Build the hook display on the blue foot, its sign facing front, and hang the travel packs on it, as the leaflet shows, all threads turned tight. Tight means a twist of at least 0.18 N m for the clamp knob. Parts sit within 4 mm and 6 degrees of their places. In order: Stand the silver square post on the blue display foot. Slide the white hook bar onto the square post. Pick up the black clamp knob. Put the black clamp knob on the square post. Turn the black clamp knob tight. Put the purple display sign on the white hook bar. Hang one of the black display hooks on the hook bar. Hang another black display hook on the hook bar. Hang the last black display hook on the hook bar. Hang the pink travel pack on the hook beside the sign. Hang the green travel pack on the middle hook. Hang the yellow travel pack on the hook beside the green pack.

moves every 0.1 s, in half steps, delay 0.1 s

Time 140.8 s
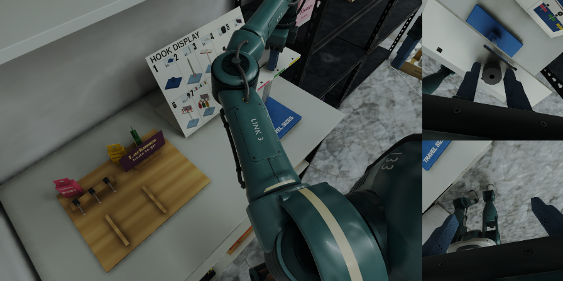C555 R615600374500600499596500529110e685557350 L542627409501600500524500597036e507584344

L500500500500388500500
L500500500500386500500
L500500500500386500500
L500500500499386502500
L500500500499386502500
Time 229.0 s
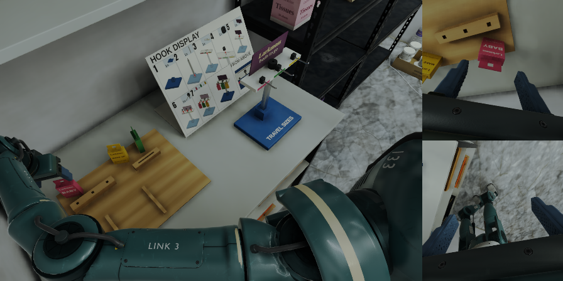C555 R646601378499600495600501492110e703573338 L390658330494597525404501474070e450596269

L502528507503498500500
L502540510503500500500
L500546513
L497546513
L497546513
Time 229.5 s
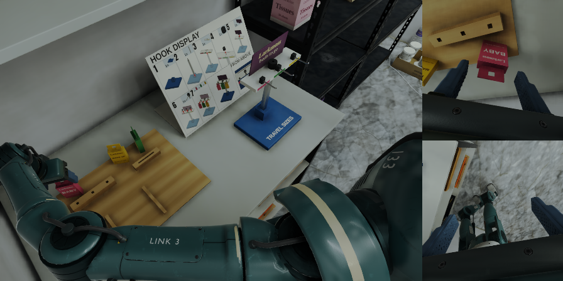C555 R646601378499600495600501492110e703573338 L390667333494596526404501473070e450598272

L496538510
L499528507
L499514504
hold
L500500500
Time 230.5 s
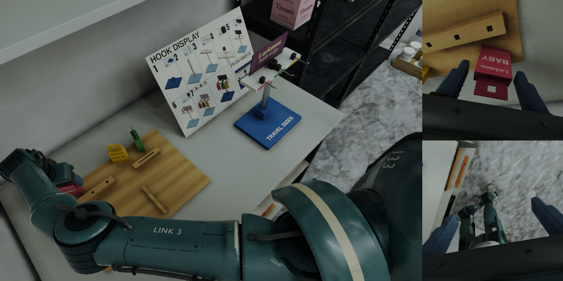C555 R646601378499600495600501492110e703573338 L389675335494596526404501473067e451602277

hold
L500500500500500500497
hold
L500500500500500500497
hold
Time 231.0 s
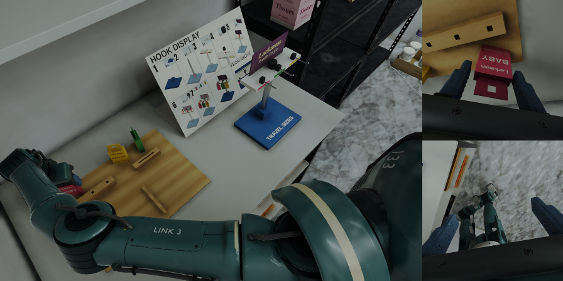C555 R646601378499600495600501492110e703573338 L389675335494596526404501473059e451602277

L500500500500500500497
hold
L500500500500500500497
hold
L500500500500500500497
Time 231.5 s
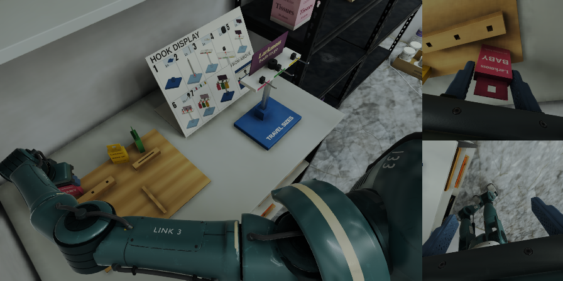C555 R646601378499600495600501492110e703573338 L389675335494596526404501473053e451602277

hold
L500500500500500500497
hold
L500496500500500500497
L502478501
L507460501500502500497
L529452504500510500500
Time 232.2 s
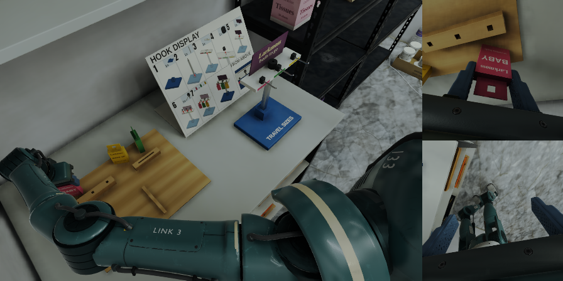C555 R646601378499600495600501492110e703573338 L389673335494596526404501473049e451601277

L554458505500518500500
L580466508500528500500
L600474510500534500500
L609476512501538498500
L613476510500540497500
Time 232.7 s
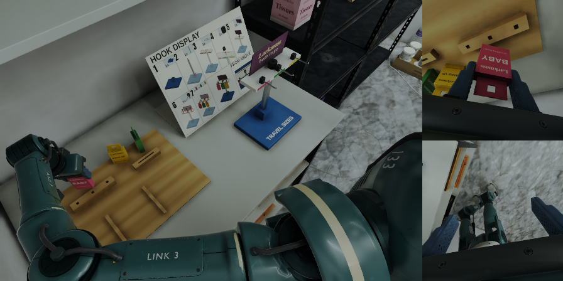C555 R646601378499600495600501492110e703573338 L405663336498596527400500491049e451597263

L613478510500540497500
L611478512500538500500
L614478511498538499500
L613476510500540497500
L613476510500540497500
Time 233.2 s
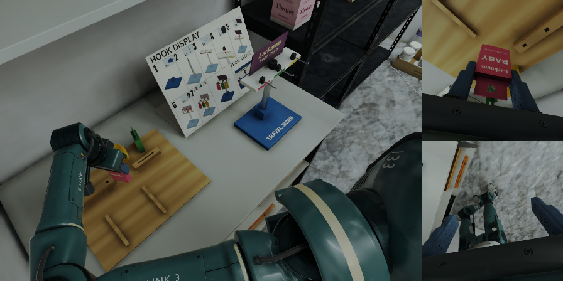C555 R646601378499600495600501492110e703573338 L434657339506596526403500526049e452596254

L610476510500538500500
L611478509498538499500
L613476510500540497500
L611476509500540497500
L610476510500538500500
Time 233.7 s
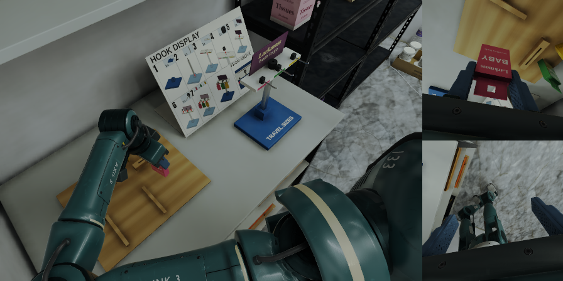C555 R646601378499600495600501492110e703573338 L463651342515596521418500558049e452596255

Re499500502 L611476509500538500500e495488543
L611476509500540500500
L608476509501540498500
L610478508500538497500
L610476508498538499500
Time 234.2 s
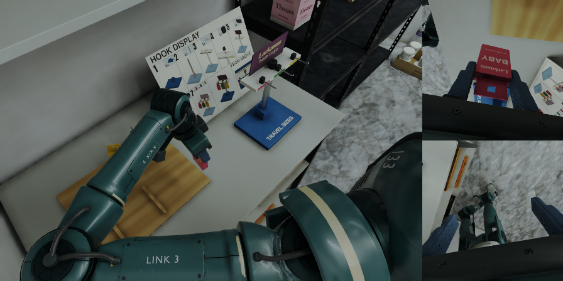C555 R646601378499600495600501492110e703573338 L491644344521597515443499582049e450593266

L611474509500538500500
L610476510500538500500e516478595
L610476510501538498500e523472596
L607476508501538498500
L610476508501538498500
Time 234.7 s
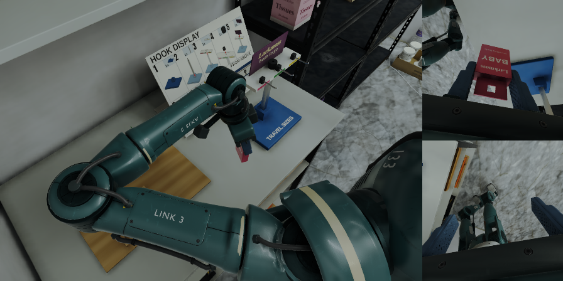C555 R646601378499600495600501492110e703573338 L520638346525597507474500597049e453588289

L608476509500538500500
L608478509500538500500
L603476509498538499500
L595476513500538497500e568476580
L581474517501538498500e567480569
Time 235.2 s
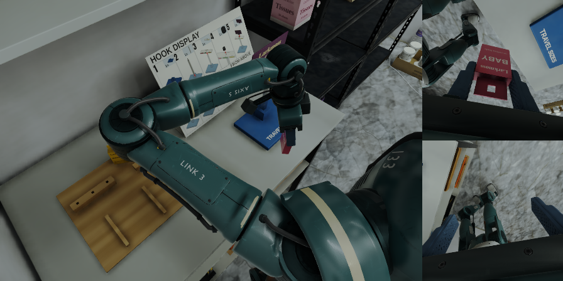C555 R646601378499600495600501492110e703573338 L548632348525597498509500600049e467583316

L567474523501538498500e564484558
L546472529500538500500e553494546
L530472536500538500500e544496535
L507470543501538498500
L490470552501538498500
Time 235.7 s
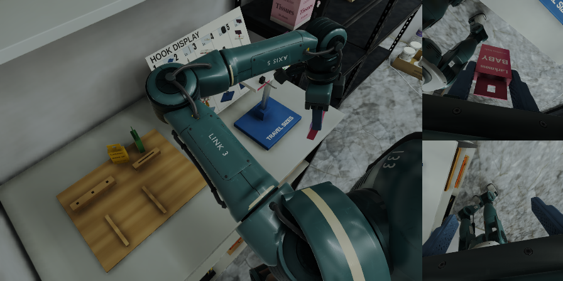C555 R646601378499600495600501492110e703573338 L563625355523597489542500591049e482580330

L465470559500538500500
L447470565500536500500
L438476566500528500500
L439484561502518501500
L450494549502510501500
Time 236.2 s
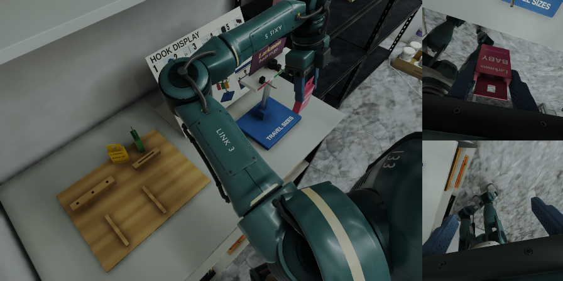C555 R646601378499600495600501492110e703573338 L554617370519596482569499573049e486580333

L463498537
L480500520
L492500506
hold
hold
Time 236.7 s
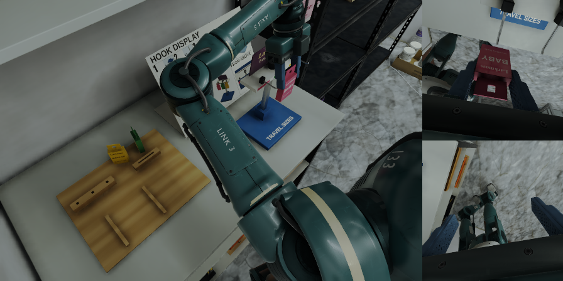C555 R646601378499600495600501492110e703573338 L546616378518597482572499570049e487580334

L500520500
L499542502
L497562503500498500500
L497566503
L492558506e494522500
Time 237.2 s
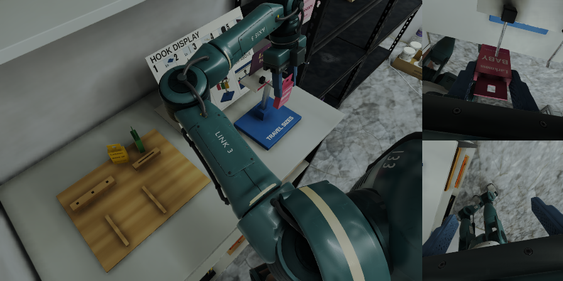C555 R646601378499600495600501492110e703573338 L545626379518597482571499570049e485584334

L488544511
L486524517
L483512517
L483506517502500501500
L485508514
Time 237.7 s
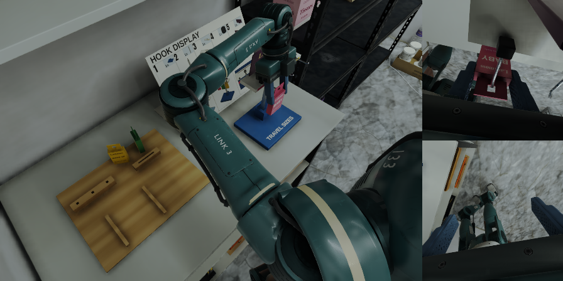C555 R646601378499600495600501492110e703573338 L542634382518597482571499570049e485588334

L485506514
L484504515
L483504517
L487506515
L492506509
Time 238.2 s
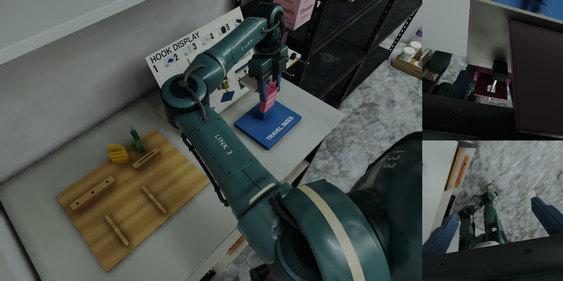C555 R646601378499600495600501492110e703573338 L538635386518597483571499570049e485589334

hold
hold
hold
hold
L500500500500500500521
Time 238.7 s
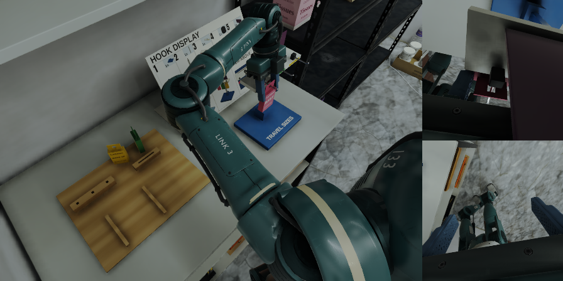C555 R646601378499600495600501492110e703573338 L537636387518597483571499570049e485589334

hold
hold
hold
hold
hold
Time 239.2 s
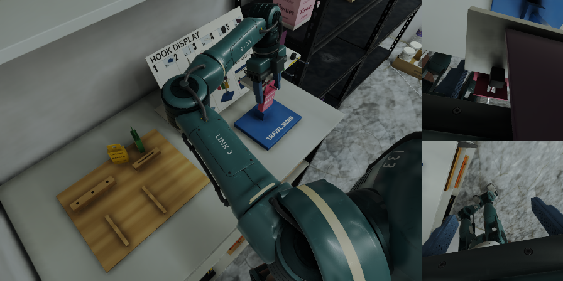C555 R646601378499600495600501492110e703573338 L537636387518597483571499570070e485589334

L504490495
L511472491
L518458482500498500500
L529458472500496500500
L542472457502490501500
L557486443500484503500
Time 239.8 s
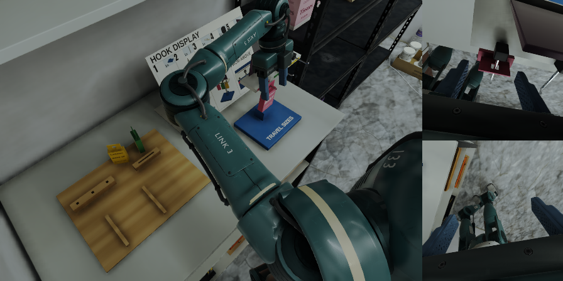C555 R646601378499600495600501492110e703573338 L541629383518597483570499571070e485586334

L567496431500478503500
L574500424503474503500e498484496
L560504425503472503500e494482492
L538506432502470504500
L506508447502468504500
